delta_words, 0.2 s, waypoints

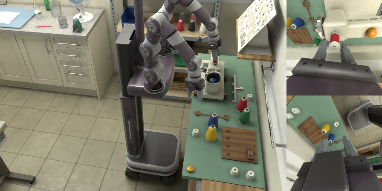R 240 1083 1169, 9 99 -6, -84 10 53, 54. L 428 1076 1543, 23 97 -12, 46 0 89, 43. Base. Camera 1418, -3 67 74, 100 4 0

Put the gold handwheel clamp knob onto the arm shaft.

R left 3 down 73 near 67 cw 4 tipleft 1 open 8 L left 21 up 43 away 42 tipaway 1 ccw 6 tipleft 3 B500500499
